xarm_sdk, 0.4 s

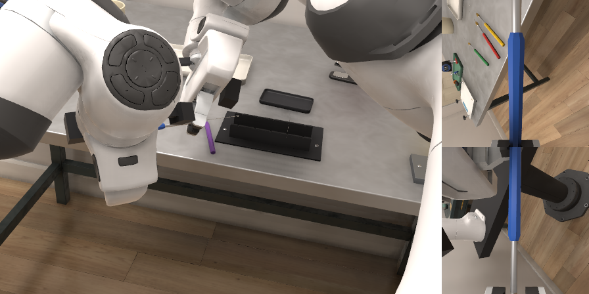R 551 -53 130, -80 -11 -58, 50 40 -77, 16. L 462 49 137, 57 47 -68, -52 -43 -74, 8. Camera -57 -245 516, 81 20 -56, 29 -95 8
right.set_servo_cartesian([551.1, -52.7, 129.5, -127.2, -15.6, 109.5])
right.set_gripper_position(171)
left.set_servo_cartesian([462.1, 49.2, 136.9, -132.7, 0.0, -50.6])
left.set_gripper_position(84)

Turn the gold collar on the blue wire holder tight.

right.set_servo_cartesian([550.9, -52.6, 128.9, -135.3, -18.2, 111.9])
left.set_servo_cartesian([462.5, 49.3, 137.3, -140.5, -0.1, -50.6])
left.set_gripper_position(0)
